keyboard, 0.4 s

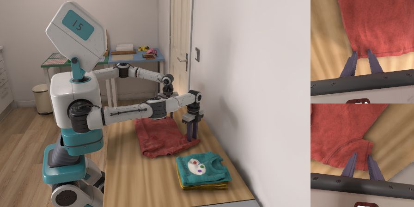R 194 780 1179, 0 100 1, 74 -1 67, 34. L 71 780 1439, 1 100 1, -99 1 -13, 34. Base. Camera 795, -1 43 90, 100 2 0

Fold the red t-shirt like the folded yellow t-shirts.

R> a1 f1 s1 x7 L> a2 f2 x4
